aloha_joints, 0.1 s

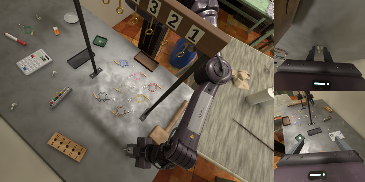R joints 48 114 -49 116 -37 54 -126, 409 -340 272, 32 74 -59, 94 -32 11, 110. L joints 70 52 -78 40 -64 25 27, 621 437 16, 34 -44 -83, 79 61 0, 28. Torso joints 733. Base. Camera 645 370 669, -37 -15 -92, -67 72 15
[1.228, 0.908, -1.355, 0.700, -1.119, 0.443, 0.466, 0.26, 0.838, 1.995, -0.851, 2.027, -0.641, 0.948, -2.197, 1.00, 0.733, 0.000, 0.000, 0.000]

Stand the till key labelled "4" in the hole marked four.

[1.228, 0.903, -1.358, 0.694, -1.119, 0.443, 0.465, 0.00, 0.837, 1.994, -0.850, 2.027, -0.642, 0.948, -2.197, 1.00, 0.733, 0.000, 0.000, 0.000]
